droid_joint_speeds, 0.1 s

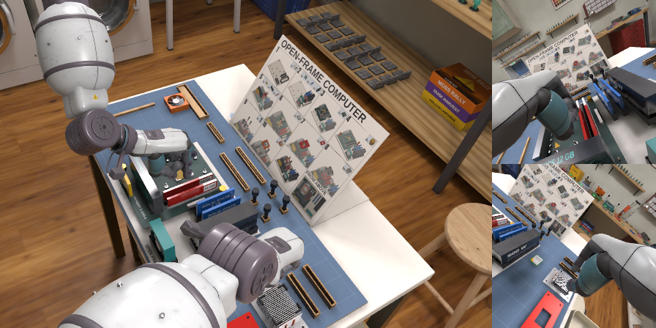R joints 134 70 -124 100 -95 38 -166, 751 -429 183, 0 0 -100, 95 32 0, 10, tips 21 36 154, 24 79 154, 9 54 93. L joints 124 15 -127 112 29 -75 130, 712 -73 100, 30 -7 -95, -95 -11 -30, 0, tips 31 -54 101, 26 -62 154, 8 -54 94. Torso joints 468. Camera 501 -738 926, 33 58 -75, 91 -41 8

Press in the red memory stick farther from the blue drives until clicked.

[0.00, 0.00, 0.00, 0.01, -0.01, 0.00, 0.00, 0.92, 0.000, 0.000, 0.000, 0.000, 0.000, 0.000, 0.000, 0.000, 0.000, -0.10, -0.01, -0.02, -0.05, -0.09, -0.01, 0.02, 1.00, 0.000, 0.000, 0.000, 0.000, 0.000, 0.000, 0.000, 0.000, 0.000, 0.000]
